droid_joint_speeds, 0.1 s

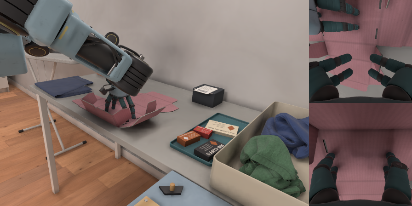R joints 54 13 -74 78 55 -88 -30, 465 -19 14, 0 0 -100, -1 100 0, 112, tips 19 -66 131, 19 66 132, -19 66 131, -19 -66 131. L joints 54 19 -53 69 62 -87 -52, 555 80 76, 1 -26 -97, -1 97 -26, 33, tips 19 25 110, 19 -24 110, -19 -24 110, -19 25 110. Torso joints 708. Base. Camera -69 -676 404, 70 61 -38, 67 -74 5

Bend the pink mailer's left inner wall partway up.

[0.00, 0.00, 0.00, 0.00, 0.00, 0.00, 0.00, 0.10, 0.000, 0.000, 0.000, 0.000, 0.000, 0.000, 0.000, 0.000, 0.000, 0.000, 0.000, 0.000, -0.30, 0.77, -0.07, 0.77, 0.08, -0.08, 0.07, 0.71, 0.000, 0.017, 0.001, 0.000, -0.042, 0.008, 0.000, -0.032, 0.008, 0.000, 0.042, 0.008, -0.001, 0.000, 0.000, 0.00]
